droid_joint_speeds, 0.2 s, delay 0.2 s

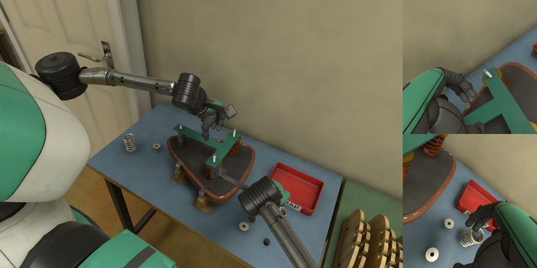R joints 111 87 -110 139 53 -65 62, 425 -266 915, -1 -1 -100, 100 -4 0, 60, tips 15 9 124, 24 84 125, 7 84 125, -10 40 66, -21 39 59. L joints 103 16 -87 96 59 -88 80, 529 -57 1000, 0 0 -100, -100 0 0, 40, tips 15 -19 124, 24 -74 125, 7 -74 125, -10 -40 66, -21 -40 59. Torso joints 226. Base. Camera 36 -315 1514, 63 37 -69, 53 -85 2

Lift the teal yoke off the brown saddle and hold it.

[0.00, 0.00, 0.00, 0.00, 0.00, 0.00, 0.00, 0.37, 0.000, 0.000, 0.000, 0.000, 0.000, 0.000, 0.000, 0.000, 0.000, 0.000, 0.000, 0.000, 0.000, 0.000, 0.000, -0.07, 0.01, -0.05, 0.02, -0.07, 0.05, 0.04, 0.58, 0.000, 0.000, 0.000, 0.000, 0.000, 0.000, 0.000, 0.000, 0.000, 0.000, 0.000, 0.000, 0.000, 0.000, 0.000, 0.000, 0.000, 0.000, 0.00]
